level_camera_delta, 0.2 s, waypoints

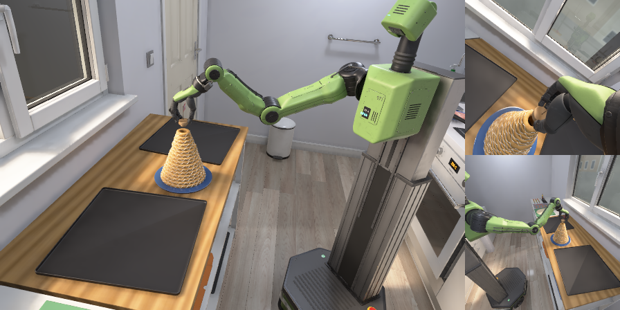R -152 490 1111, -1 100 -2, -99 0 11, 31, tips 14 23 125, 21 68 126, 4 69 126, -13 63 122. Base. Camera 758, 4 49 87, 100 -7 0

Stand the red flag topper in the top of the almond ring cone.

R500508500500500500485t501507499i500496498m500496499r500500500 B500500500
